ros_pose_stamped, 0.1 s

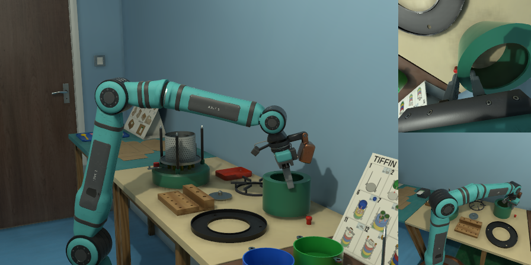R 474 -615 129, 18 -19 -97, 72 70 0, 25. Camera -799 -1504 614, 68 71 -20, 72 -70 -2
pose: {position: {x: 0.4742, y: -0.6145, z: 0.1286}, orientation: {x: 0.387, y: 0.913, z: -0.052, w: 0.118}}
gripper: {position: 0.0252}

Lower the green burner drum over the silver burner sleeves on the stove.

pose: {position: {x: 0.4748, y: -0.5966, z: 0.1789}, orientation: {x: 0.379, y: 0.916, z: -0.047, w: 0.120}}
gripper: {position: 0.0004}
